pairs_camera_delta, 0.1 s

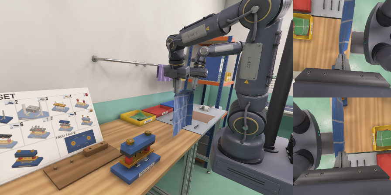R 288 -60 928, -26 96 -4, -80 -19 58, 1. L 147 -34 744, 9 90 43, 80 19 -57, 2. Base. Camera 406, 9 -97 -20

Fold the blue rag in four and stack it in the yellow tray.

R: position x=+0 y=+0 z=+0 rotation rx=+0.0 ry=+0.0 rz=-0.1 grip=-1 | L: position x=+0 y=+0 z=+0 rotation rx=+0.0 ry=-0.1 rz=+0.1 grip=-2 | base forward=+0 left=+0 turn_left=+0.0
